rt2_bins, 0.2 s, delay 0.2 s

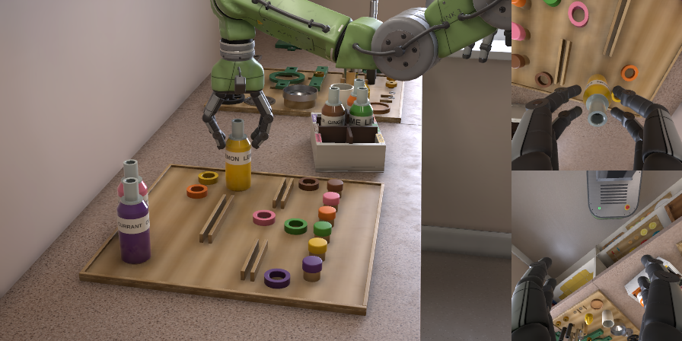R 356 -156 219, 0 0 -100, 0 100 0, 126, tips 18 -74 147, 18 74 147, -18 74 147, -18 -74 147. L 536 362 106, 0 0 -100, 61 79 0, 45, tips 19 31 147, 18 -31 147, -18 -31 147, -18 31 146. Base. Camera -437 1155 591, 70 -60 -40, -65 -76 0

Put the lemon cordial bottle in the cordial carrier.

0 128 128 128 128 128 128 0 128 128 128 128 128 128 128 128 128 128 128 128 128 128 128 128 128 128 163 128 128 128 128 128 128 128 128 128 128 128 128 128 128 128
